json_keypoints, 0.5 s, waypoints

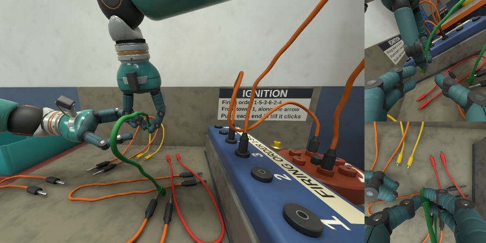R 511 55 993, 28 -7 -96, -6 -100 5, 1, tips 0 -12 144, 12 6 146, -12 8 146. L 516 110 981, 1 -99 -11, -81 6 -58, 27, tips 0 23 146, 12 -22 147, -12 -21 147. Base. Head -4 13. Camera 201 -7 1073, 97 -7 -23, -7 -100 0
{"right": {"points": [476.6, 63.8, 1107.4, 511.5, 66.1, 992.1, 510.1, 44.7, 993.2], "thumb": [0.0, -11.9, 144.1], "index": [11.5, 5.6, 146.3], "middle": [-11.5, 7.9, 146.5]}, "left": {"points": [515.0, 229.0, 994.2, 496.4, 111.2, 966.9, 535.0, 108.3, 994.6], "thumb": [0.0, 22.8, 145.7], "index": [11.5, -22.1, 146.7], "middle": [-11.5, -21.5, 146.9]}, "base": [0.0, 0.0, 0.000], "head": [-0.075, 0.234]}

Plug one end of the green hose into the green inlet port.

{"right": {"points": [489.3, 38.9, 1150.9, 535.6, 40.6, 1039.7, 534.2, 20.7, 1040.7], "thumb": [0.0, 8.6, 133.8], "index": [11.5, -6.5, 140.3], "middle": [-11.5, -17.0, 132.5]}, "left": {"points": [402.1, 219.7, 988.1, 427.2, 103.1, 960.6, 469.1, 117.6, 979.9], "thumb": [0.0, 22.9, 146.1], "index": [11.5, -22.6, 146.7], "middle": [-11.5, -21.1, 146.9]}}
